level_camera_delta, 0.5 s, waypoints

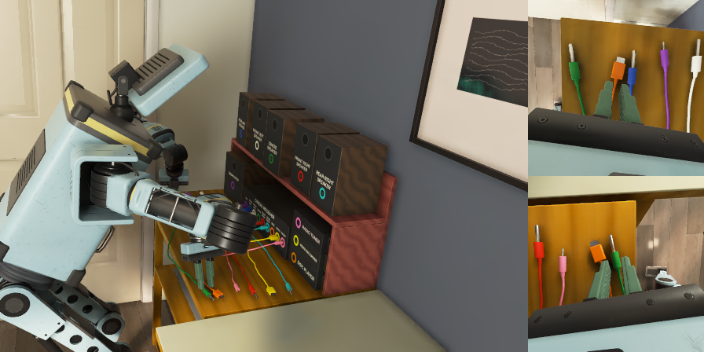R -94 747 1182, 19 93 -32, -83 -3 -56, 19. L -299 746 1810, -8 93 36, 97 0 23, 12. Base. Camera 1537, 3 33 94, 100 -9 0

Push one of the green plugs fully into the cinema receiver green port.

R500518500502499498500 L499516500500500500500 B500500500
